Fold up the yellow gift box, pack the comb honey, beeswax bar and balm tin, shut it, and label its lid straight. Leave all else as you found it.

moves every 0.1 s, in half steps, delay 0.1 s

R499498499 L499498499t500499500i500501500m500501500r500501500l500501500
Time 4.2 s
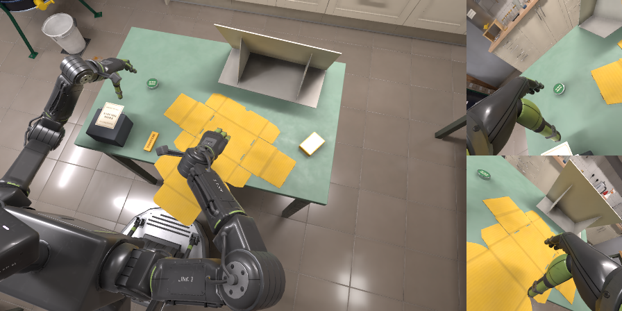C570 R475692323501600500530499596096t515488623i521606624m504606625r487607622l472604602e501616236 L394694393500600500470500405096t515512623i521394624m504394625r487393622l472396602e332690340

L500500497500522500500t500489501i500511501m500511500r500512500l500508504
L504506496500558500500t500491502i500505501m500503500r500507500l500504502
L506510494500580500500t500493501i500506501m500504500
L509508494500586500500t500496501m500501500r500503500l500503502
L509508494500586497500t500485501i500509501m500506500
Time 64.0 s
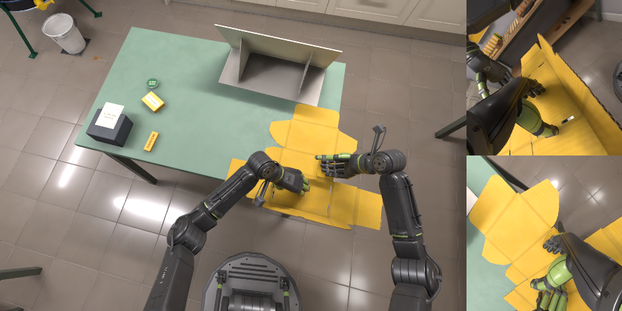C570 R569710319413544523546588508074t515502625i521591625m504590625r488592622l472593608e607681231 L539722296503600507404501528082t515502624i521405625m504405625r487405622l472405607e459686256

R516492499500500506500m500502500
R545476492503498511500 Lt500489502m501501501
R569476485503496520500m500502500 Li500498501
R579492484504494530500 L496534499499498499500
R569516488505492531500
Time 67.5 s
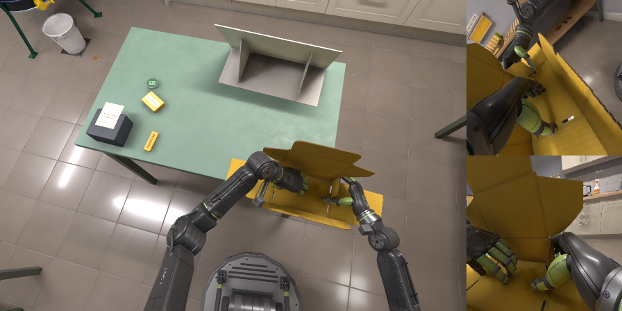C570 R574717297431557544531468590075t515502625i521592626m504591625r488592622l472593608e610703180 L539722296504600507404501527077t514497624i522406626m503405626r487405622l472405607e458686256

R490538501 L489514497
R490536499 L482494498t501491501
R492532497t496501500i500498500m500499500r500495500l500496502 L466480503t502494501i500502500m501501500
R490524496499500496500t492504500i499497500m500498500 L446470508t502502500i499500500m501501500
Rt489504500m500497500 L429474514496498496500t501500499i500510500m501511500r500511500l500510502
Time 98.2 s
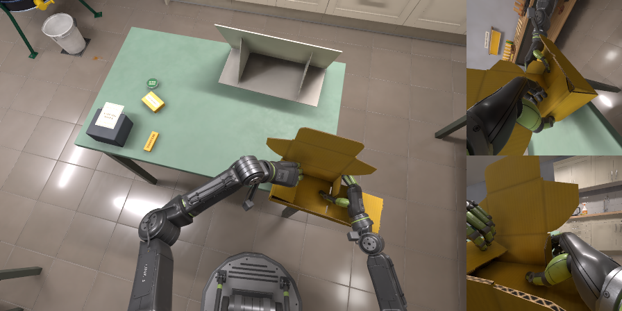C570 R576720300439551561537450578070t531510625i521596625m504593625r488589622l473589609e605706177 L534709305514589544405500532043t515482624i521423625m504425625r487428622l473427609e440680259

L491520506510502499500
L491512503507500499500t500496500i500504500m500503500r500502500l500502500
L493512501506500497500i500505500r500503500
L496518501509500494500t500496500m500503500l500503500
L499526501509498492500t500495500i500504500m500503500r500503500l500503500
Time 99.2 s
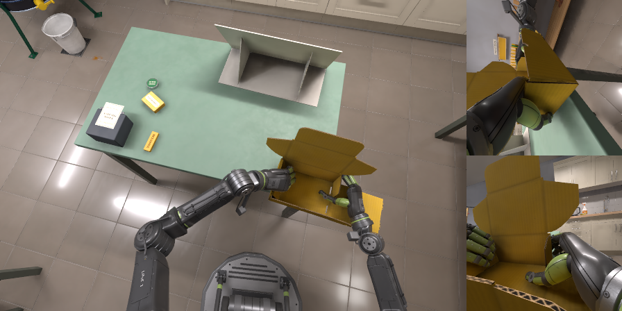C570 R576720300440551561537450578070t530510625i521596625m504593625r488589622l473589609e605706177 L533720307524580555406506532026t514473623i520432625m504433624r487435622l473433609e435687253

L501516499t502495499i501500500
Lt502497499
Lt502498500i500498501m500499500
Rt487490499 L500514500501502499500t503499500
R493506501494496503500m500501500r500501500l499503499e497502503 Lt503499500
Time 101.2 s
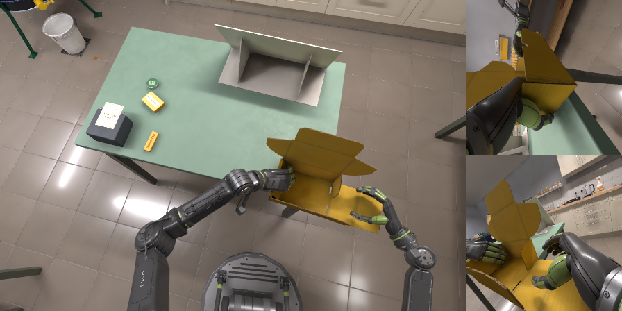C570 R596714277415538538523462590056t515512624i521584626m504582625r488583622l473579610e603707168 L533720307524581553406507533030t515476625i521429626m504432625r487435622l472434609e436687253

R458520418510492499500t500503500i500490500m500495500r500495500l500497500
R462514450t500502500i500495500m500496500r500495500l500497500
R485504484t500499500i500499500m500499500
Rt500509498i500496499m500496499
Rt500503500i500499500m500499500
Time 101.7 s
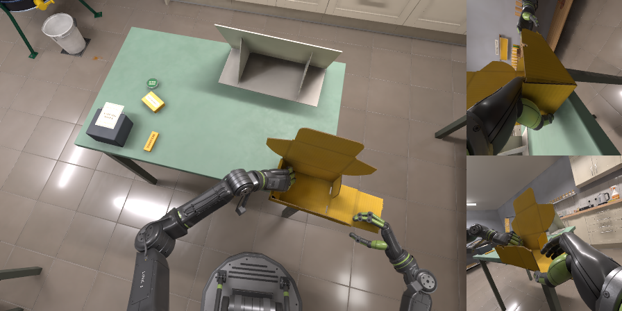C570 R590717263414536535517455588040t515519624i521574626m504573625r488573622l473575609e596708159 L533720307524581553406507533031t515476625i520429626m504432625r487435622l472434609e436687253

Rt500506499i500496499m500498499
Rt500498501i500501501m500501501
R500500503i500501500m500501500
hold
hold
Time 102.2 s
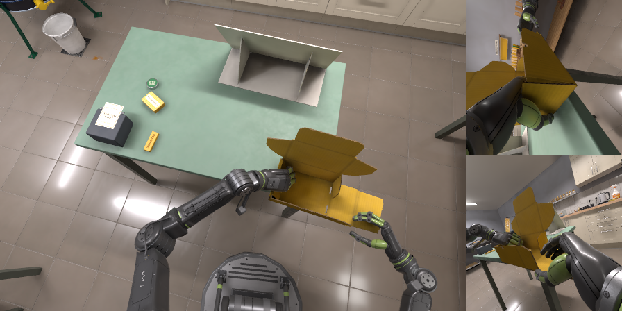C570 R591717263414536535517455588036t515522624i521572625m504572625r488573622l473575609e596708159 L533720307524581553406507533031t515476625i520429626m504432625r487435622l472434609e436687253

hold
R472500517497500500500
R452500534496500501500
R467498546496500501500
R491496554
R500496559
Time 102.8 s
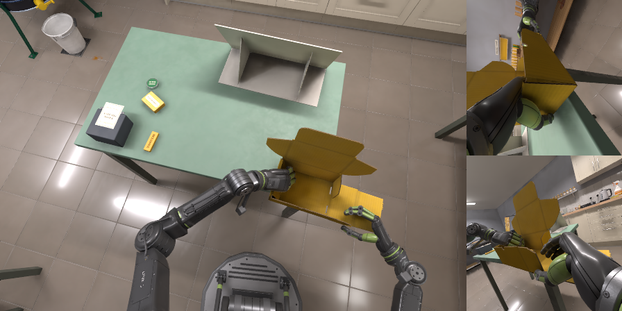C570 R584717271413536534517457589036t515521625i521572625m504573625r488573622l473575609e596710166 L533720307524581553406507533031t515476625i520429626m504432625r487435622l472434609e436687253

R495496561e514502551
R476496552
R460498539
R469498522
R483498508t501503499
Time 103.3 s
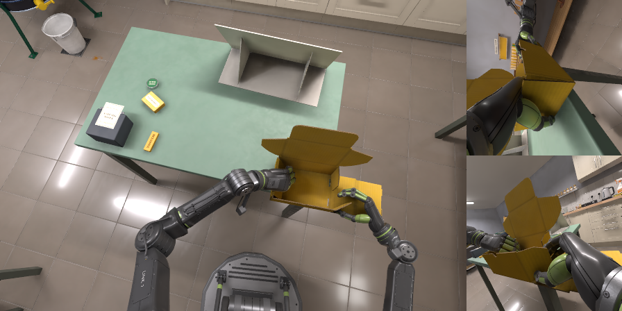C570 R579716284413536534517457589038t514519625i521572625m504573625r488573622l473575609e597711175 L533720307523581553406506532035t515481625i520429626m504432625r487435622l472434609e436687253

hold
R493498501t502505499
R497498500499498501500
R520498497493488504500t502503500i500501500m500501500r500501500l500501500
R547496490487480507500t502499500i500503500m500503500r500503500l500503500
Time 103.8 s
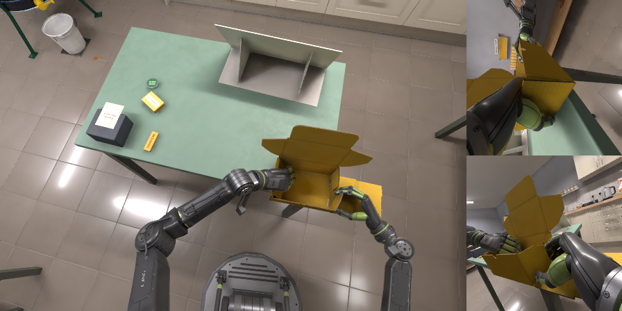C570 R579716284412536531515459590038t514520624i521572625m504573625r488573622l473575609e599710177 L533720307524581553406506532035t515481625i520429626m504432625r487435622l472434609e436687253

R560490478477482511500t500496500i500505500m500504500r500505500l500505500
R558486465469490514500m500504500
R537486449466496514500i500502500
R512488441467498512500
R486488452476498510500
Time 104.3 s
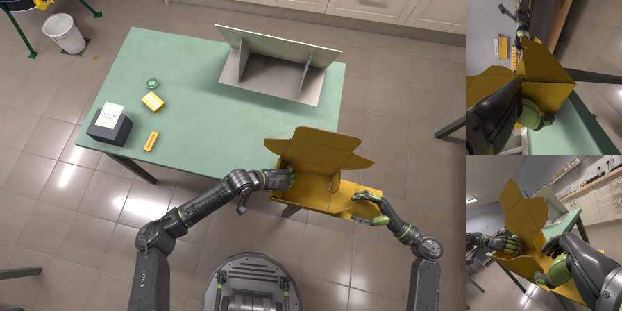C570 R592713274406531512508484598046t515517624i521577625m504577625r488578622l473580609e611701172 L533720307524581553406506533034t515479625i521429626m504432625r487435622l472434609e436687253

R471490473483500506500
R466494503491500503500
R469496525e503500517
R470496535
R469496537
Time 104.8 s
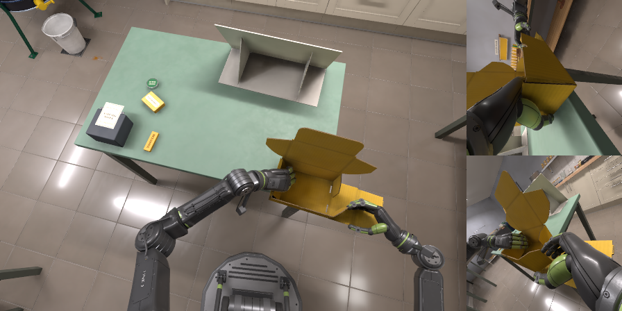C570 R586712271404528509508495600046t515517624i521577625m504578625r488578622l473580609e612700170 L533720307524581553406507533032t515477625i521429626m504432625r487435622l472434609e436687253

R463496531
R462496524
R474496511
R490498504
hold
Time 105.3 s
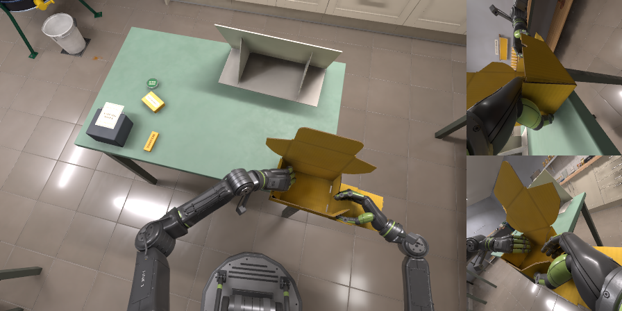C570 R578711278405528509508495600047t514516624i521577625m504578625r488578622l473580609e611702176 L533720307524581553406507533031t515477625i521429626m504432625r487435622l472434609e436687253

Rt501501501
R503498497500502500500
R530500482500512500500
R555502465500520500500
R560500455500514500500
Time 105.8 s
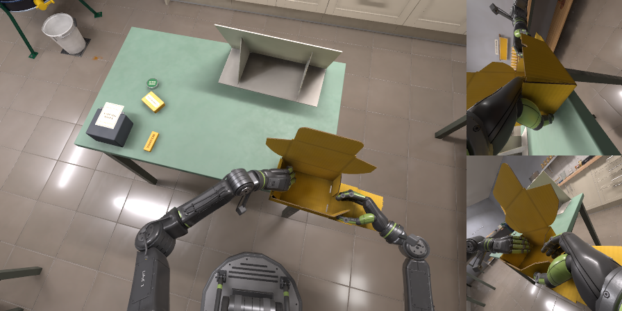C570 R582711276405528515514495599046t515517625i521577625m504578625r488578622l473580609e611701169 L533720307524581553406507533031t515477625i521429626m504432625r487435622l472434609e436687253

R550500451
R520500444
R491500439500500500500
R485498459
hold
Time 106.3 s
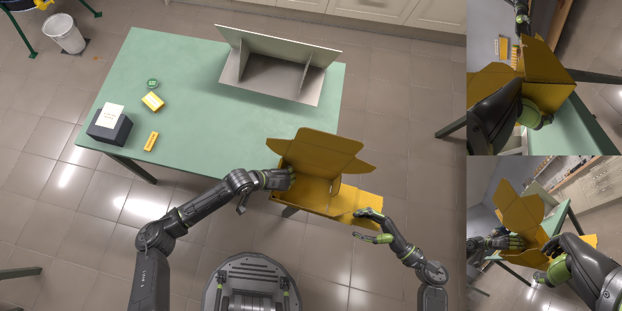C570 R590712263406528519518495598046t515517625i521577625m504578625r488578622l473580609e609699158 L533720307524581553406507533032t515477625i521429626m504432625r487435622l472434609e436687253

hold
hold
R480500508
R465498515
R466496525
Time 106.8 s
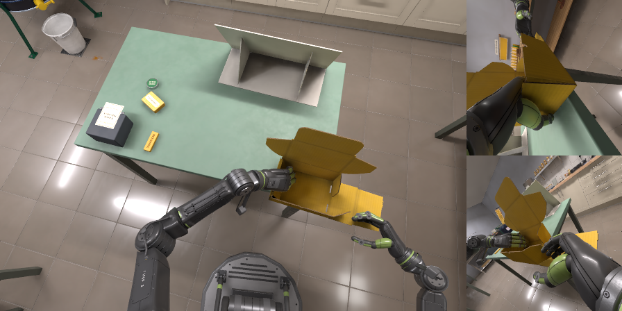C570 R586712262406528519518495598046t515517625i521577625m504578625r488578622l473580609e608700157 L533720307524581553406507533032t515477625i521429626m504432625r487435622l472434609e436687253

R473498532
R474498534e510502527
R471496534e508502526
R467496529
R464496524
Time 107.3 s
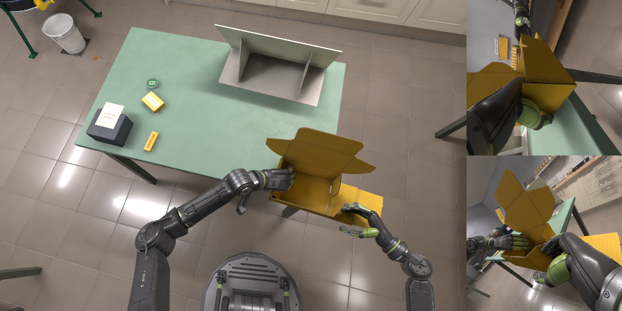C570 R579711270406528519518495598045t515517625i521576625m504578625r488578622l473580609e609701164 L533720307524581553406507533032t515477625i521429626m504432625r487435622l472434609e436687253

R476498513
hold
Ri500502500
hold
R496498501t500501499r500497500l500497500
R491498506t500506499i500498500m500499500
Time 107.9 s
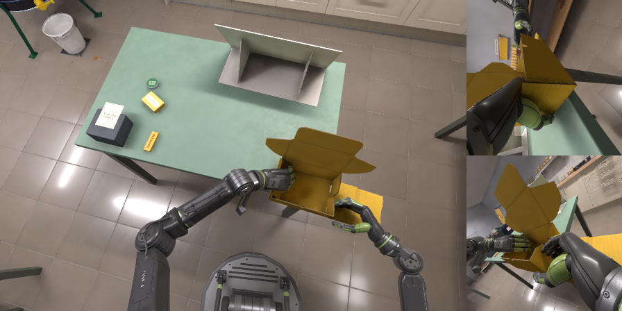C570 R575711273406528519518495598045t515517625i521577625m504578625r488578622l473580609e609702165 L533720307524581553406507533032t515477625i521429626m504432625r487435622l472434609e436687253

R486498508500498500500t501512498i500494500m500497500r500495500l500495500
R483498508t501521496i500490499m500495499
R482500507t501521495i500488498m500494499r500496500l500496500
R482500504t501517495i500490498m500494499r500496500l500496500
R479500504t501507498i500494499r500496500l500496500
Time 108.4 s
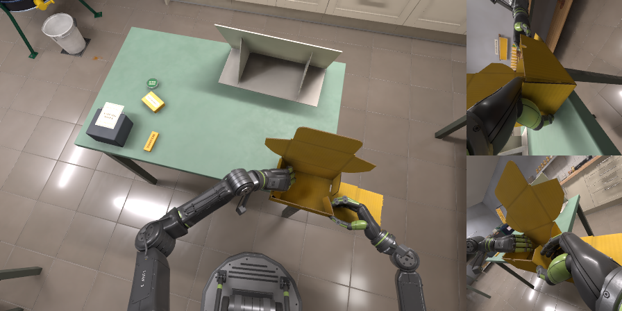C570 R572711274406528518517495598019t515536621i521567624m504572624r488572622l473574609e608703166 L533720307524581553406506533033t515478625i520429626m504432625r487435622l472434609e436687253

R477500503t500498501i500499500m500498500r500495500l500496500
R479500501t500495503i500500501m500499501r500496500l500496500
R484500498t500498502r500497500
R487500498t501503500i500499500m500498500r500498500l500497500
R489500497t501508498i500497500m500497500r500497500l500497500
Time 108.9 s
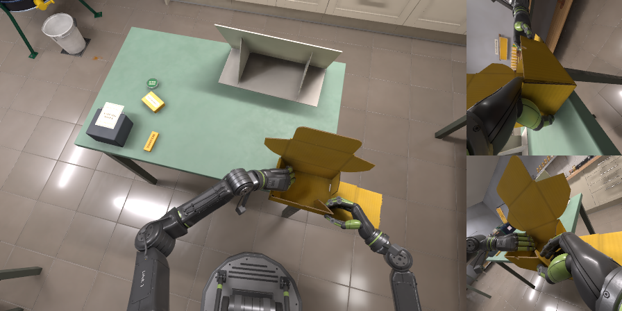C570 R568711274406528518517495598019t515533623i521565625m504569625r488566622l473568609e607703166 L533721307524581553406506533033t515479625i520429626m504432625r487435622l472434609e436687253

R490500496t501509497m500496499l500497500
R490500496t501509497i500496499r500498500
R492500497t501508498i500495499m500497500r500498500l500498500
Rt501507498i500494499m500498500
Rt501507498i500494499m500498500r500498500
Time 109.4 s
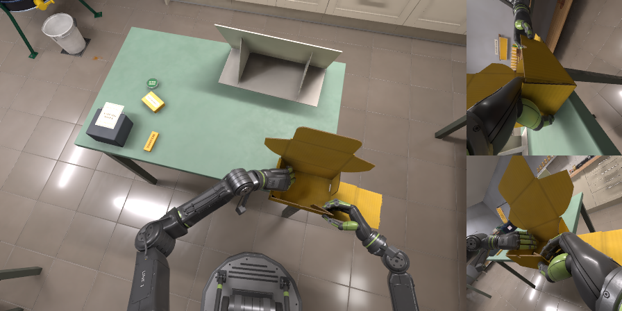C570 R566712273406528518517495598008t516540621i521562624m504564624r488562622l473564609e607703165 L533721307524581553406506533033t515479625i520429626m504432625r487435622l472434609e436687253

Rt501509497i500493498m500497499r500498500l500498500
Rt501510497m500497499r500498500
Rt501510496i500493498m500497499r500498500l500498500
R499498504497498500500t501511496i499492498m500497500l500498500
R500498508t501508497i499493498m500498500
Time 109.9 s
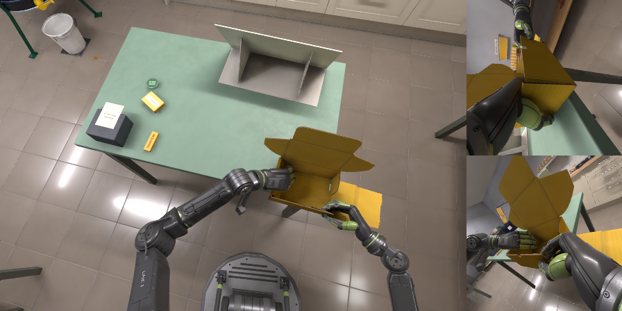C570 R566712273406528518517495598003t516543621i521561624m504561623r488560622l473562609e607703166 L533721307524581553406506533033t515479625i520429626m504432625r487435622l472434609e436687253

R501498510497498500500t500503499i500498499m500499500l500501500
R501498507t501500500i501500500m500501500r500501500
R504498504t500498500i501503500m500504500r500503500l500504500
R508498506t500501500i500500499m500501500r500501500l500501500
R511498506t500500499i500501500m500502500r500503500l500502500
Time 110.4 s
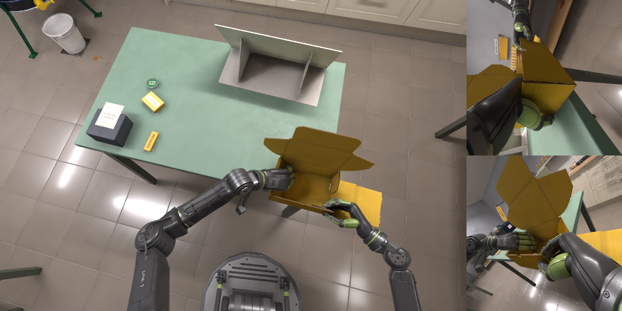C570 R567711275405528516516497599008t516539622i521563625m504562624r488561622l473563609e608703168 L533721307524581553406506533034t515479625i520429626m504432625r487435622l472434609e436687253

R514498503t500496500i500504500m500505500r500507500l500506500
R518498502t500486501i500511501m500509501r500512500l500510500
R523498500t499487501i499508500m500505501r500508500l500507500
R527498493t499477501i499517500m500512501r500510500l500512500
R533498482500502500500i500510500r500509500
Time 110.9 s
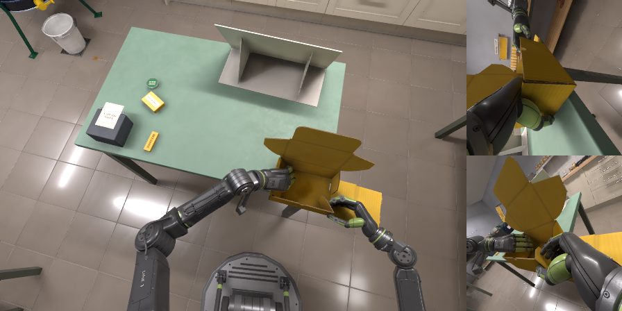C570 R572711275406528517516497599031t515525623i521573625m504569625r488571622l473572609e609702168 L533721307524581553406506533034t515479625i520429626m504432625r487435622l472434609e436687253

R551496464501512504500t500491500i500506500l499508500
R567492448503524509500t500500501i500498500
R577492433501530513500
R580494421501530516500m500501500
R577504413498522518500
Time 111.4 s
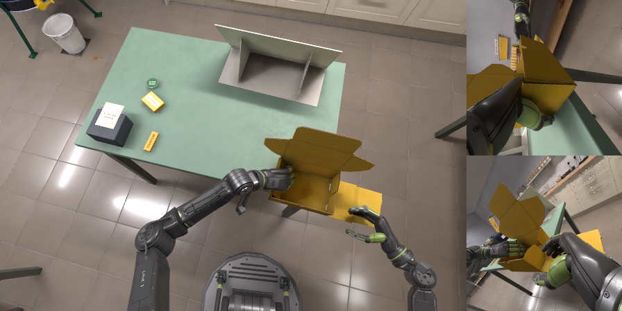C570 R588710265408523531532497595051t515514624i521580625m504579625r488580622l472582610e606700154 L533721307524581553406506533034t515479625i520429626m504432625r487435622l472434609e436687253

R567510414497512520500
R539506448498506513500
R510502485
R499500501499498501500
hold
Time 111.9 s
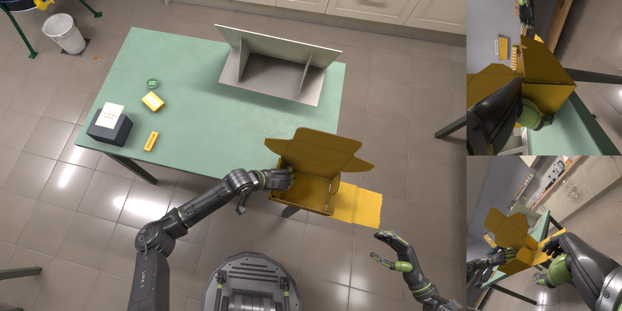C570 R602711248410512543543503590050t515514625i521579625m504580625r488580622l472582610e598699141 L533721307524581553406506533033t514479625i520429626m504432625r487435622l472434609e436687253

hold
R499536501e494510508
R501574501e486522520
R503584503e483528528
R503576506e487526532
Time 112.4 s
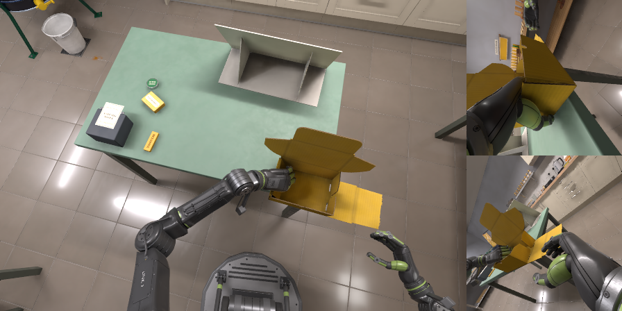C570 R603721249410512542542504590050t515514625i521579625m504580625r488580622l472582610e596703145 L533721307524581553406506533033t514479625i520429626m504432625r487435622l472434609e436687253

R507554518e497520537
R511530534e508514540
R512504541e515506535
R510482538e518500524
R503458525500502497500e516492502
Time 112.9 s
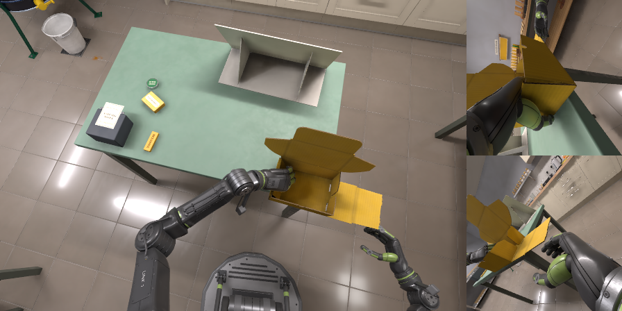C570 R606731256410512542542503591050t515514625i521579625m504580625r488580622l472582610e598706155 L533721307524581553406506533033t514479625i520429626m504432625r487435622l472434609e436687253

R496436513503502494500e513486485
R487426510510502487500e507486479
R482426513516502479500
R473430518521498473500
R464436524526494469500i501501500
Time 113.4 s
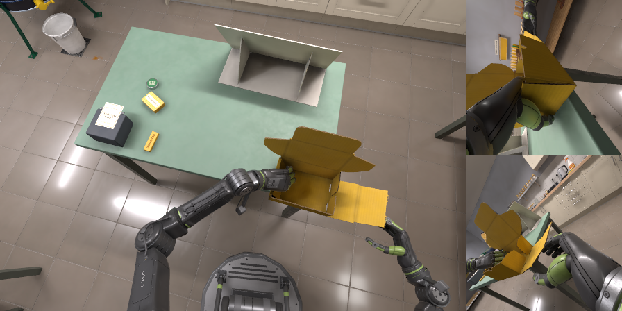C570 R603714260412519544543490590050t515514625i520579625m504580625r488580622l472582610e600704152 L533721307524581553406507533033t514479625i520429626m504432625r487435622l472434609e436687253

R459442529530490465500
R454446531533486462500
R447452532534484458500
R447460532536484456500i500501501
R467476521524490473500
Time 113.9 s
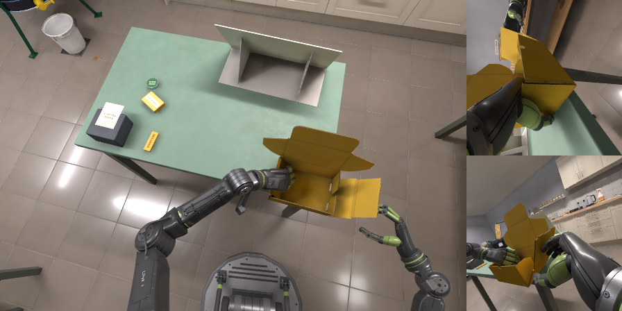C570 R591700268418537543521451584050t515514625i521579625m504580625r488580622l472582610e599707161 L533721307524581553406507533033t514479625i520429626m504432625r487435622l472434609e436687253

R487490507
R497498500i500501500
hold
Ri500502500
hold
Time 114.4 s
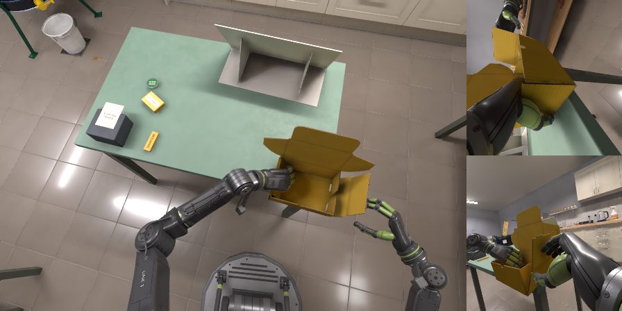C570 R589698270419540543515444581050t515514625i521579626m504580625r488580622l472582610e599708162 L533721307524581553406507533033t514479625i520429626m504432625r487435622l472434609e436687253

R487496510507494487500
R466492525521484468500
R453490535530474454500
R452490536530470451500i501501499
R453494535527468451500
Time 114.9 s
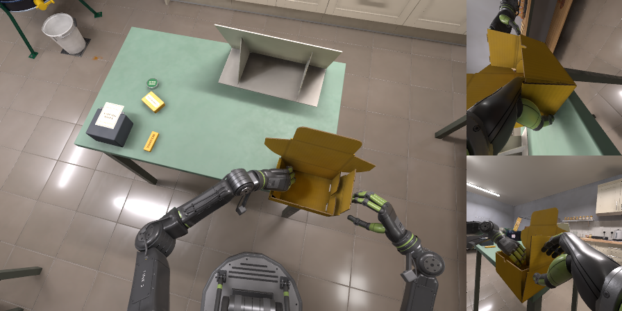C570 R580697277427556539482429568050t515514625i521580626m504580625r488580622l472582610e602708174 L533721307524581553406506533033t514479625i520429626m504432625r487435622l472434609e436687253

R457500534524466451500
R460508534520464449500
R463520534516460451500
R467526529506462452500i499501501
R476530521492470449500
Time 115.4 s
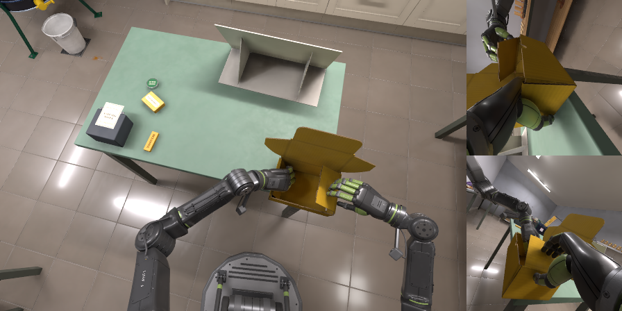C570 R571702285447580527431441540051t515513625i522580625m504579625r488580622l472582610e610701195 L533721307524581553406506533033t514479625i520429626m504432625r487435622l472434609e436687253

R486530514481476446500
R493528510475480443500t501504500i500498500m500500501r500495500l500495500
R501522510486486446500t501508499i500496499m500498500
R504512510506494458500t500500499i500499500m500500501r500501500l500501500
R506502511521498470500t500498500i500501500m500499500
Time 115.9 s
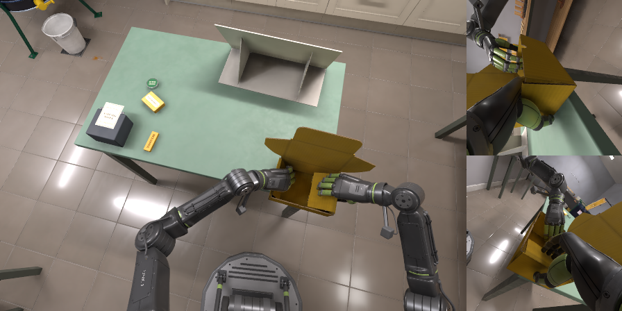C570 R572709288489599512406486532046t516518624i521578625m504579625r488576622l472578610e616690210 L533721307524581553406506532033t515479625i520429626m504432625r487435622l472434609e436687253

R504498516530500476500
R503498517536500476500
R503496517537500478500
R503496514528500483500i500498500
hold
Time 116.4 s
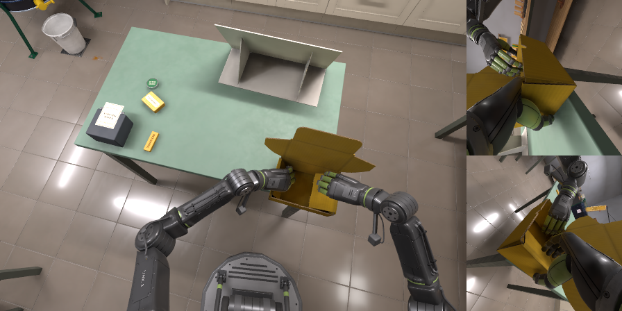C570 R574708294509591540404496529051t515514625i521581625m504579625r488580622l472582610e617690205 L533721307524581553406506533033t514479625i520429626m504432625r487435622l472434609e436687253

Ri500497500
hold
Ri500496500
R497500500500502497500t500503500i500498500m500499500r500495500l500495500
R494504503497502494500t500508499i500496500m500498500
R494510503
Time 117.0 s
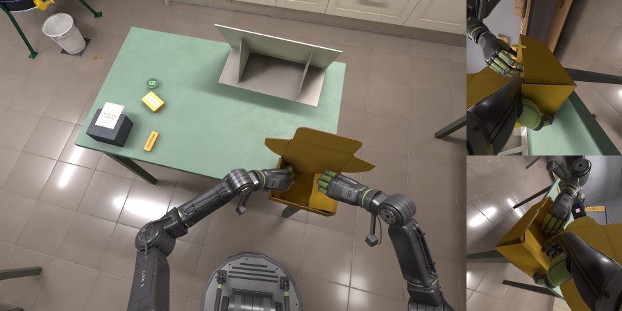C570 R574708294511591540405499530047t515517625i521580625m504578625r488576622l472578610e617691206 L533721307524581553406506533033t514479625i520429626m504432625r487435622l472434609e436687253

R499516499496500499500
R503520497496500499500t501506500i500496500m500497500r500497500l500497500
R503520497497500500500
R503518497497500500500t501504500i500496500m500497500r500497500l500497500
R504516496496500501500t500505499i500495499m500496499r500496500l500496500
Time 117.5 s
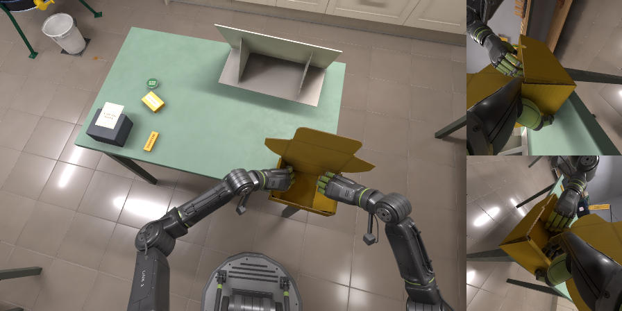C570 R575713294512592538405500530037t515523624i521576625m504575625r488572622l472574610e617691205 L533721307524581553406506533033t515479625i520429626m504432625r487435622l472434609e436687253

R501516496t500505499i500495500
R501518496497500500500t500505499m500497500r500497500l500497500
R501516496499500501500t500505499i500496500m500498500
R503506497501500504500t501506499i500495499m500497500r500498500l500498500
R504500499503500509500t501507499i500494499m500497500r500498500l500498500
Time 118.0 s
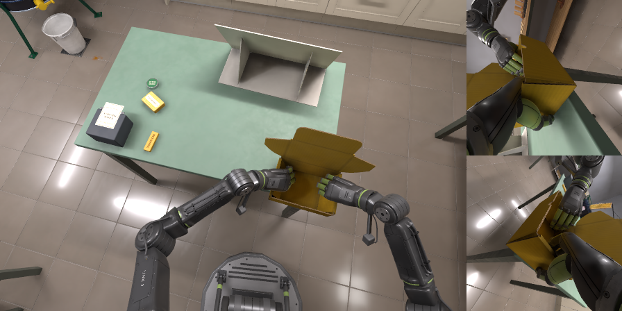C570 R575717293510593536405499530028t515528623i521572625m504571625r488568622l472571610e616692204 L533721307524581553406506533033t515479625i520429626m504432625r487435622l472434609e436687253

R506496497504500513500t501507499i500494499m500497500l500498500
R506496497504500513500t501508498i500493499m500496499r500498500l500498500
R506496497504500513500t501508498i500493499m500495499r500497500l500497500
R506496497504500510500t500509498i500492499m500495499
Rt500509498i500491498m500495499r500496499
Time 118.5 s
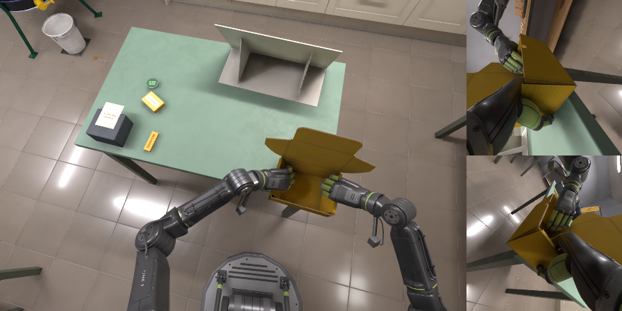C570 R576717292499592539405486529021t516533623i521569625m504568625r488567623l472567610e617693199 L533721307524581553406506533033t515478625i521429626m504432625r487435622l472434609e436687253

R504496501501500501500t501511497i499490497m500493498r500495498l500498500
R504496501501500501500t501512496i499489497m500492498
R503498500501502501500t501513496i499488497
Rt501514496
R503496500t501515495i500489497m501493497l500499500
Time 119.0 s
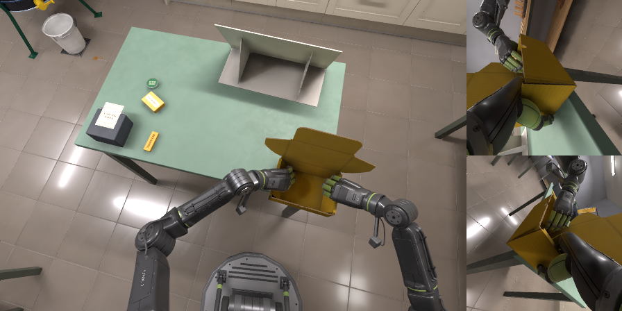C570 R577717292497592540406484529017t516534623i521566625m504566625r487565622l473565610e617694199 L533721307524581553406506533033t514478625i521429626m504432625r487435622l472434609e436687253

Rt501516494i500489497m501493497l500498500
Rt502517494i500488497m501492498r501496499
Rt502518494m500492498l500497499
R500498500500500500500t502519493i499488496r500496499
Rt501521492i499488496m500492497r500496499
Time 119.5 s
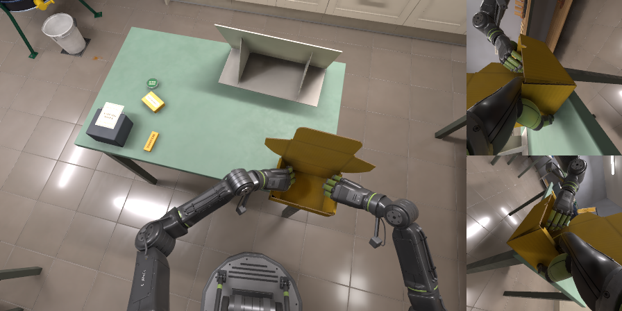C570 R577717293497592540406485529012t516536623i521563624m504563625r488564621l472563609e617693199 L533721307524581553406506533033t515478625i521429626m504432625r487435622l472434609e436687253

Rt501521491i499488496m500492497r500496499
R499496499t502522491i499488496m500492497l501498500
Rt502523490r500496499
Rt502523490i500490497m500493498l501497500
Rr500497499
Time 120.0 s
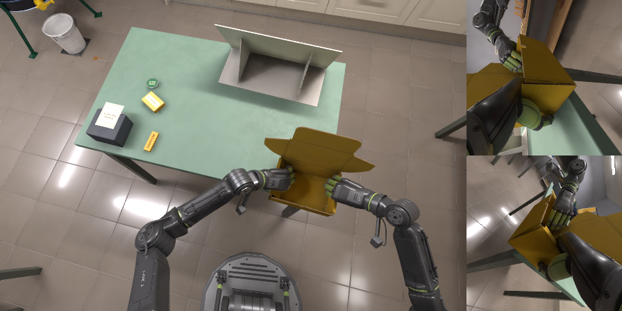C570 R578717292498592540406485529005t516539622i520558623m504559624r488561621l473563609e617693199 L533721307524581553406506533033t515478625i521429626m504432625r487435622l472434609e436687253

R496498499501500499500t502521491
R494500500510502490500t501516494i499494498m501496498
R494502503519502482500t501513496i499496499m501497499r500498500l500497499
R494502503523502478500t501510497i500498500
R494504503524504476500t500508497i500499500m500498499
